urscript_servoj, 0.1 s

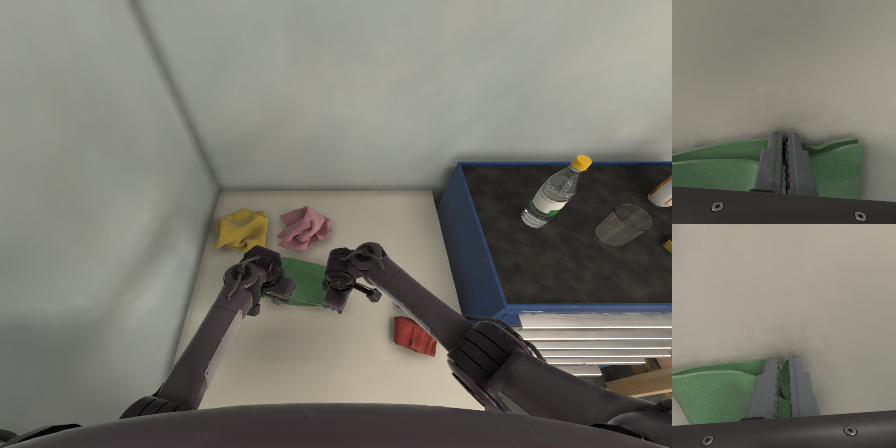R joints 27 0 -44 48 -42 -61 11, 451 -12 815, -1 0 -100, -92 38 1, 8. L joints 8 3 -11 66 -13 -73 3, 460 164 816, -1 1 -100, 35 94 1, 3. Torso joints 943. Base. Head 0 54. Camera 126 0 1643, 58 0 -81, 0 -100 0
servoj([0.4632, 0.0064, -0.7608, 0.8381, -0.7319, -1.0717, 0.1944]) # right
rq_move(236) # right
servoj([0.1361, 0.0458, -0.2004, 1.1534, -0.2247, -1.2769, 0.0530]) # left
rq_move(248) # left
set_torso([0.943])
set_base([0.000, 0.000, 0.0000])
set_head([-0.0003, 0.9495])

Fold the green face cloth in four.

servoj([0.4706, 0.0031, -0.7721, 0.8219, -0.7198, -1.0682, 0.1874]) # right
rq_move(243) # right
servoj([0.1393, 0.0469, -0.2007, 1.1427, -0.2233, -1.2762, 0.0526]) # left
rq_move(255) # left
set_base([0.000, 0.000, -0.0004])
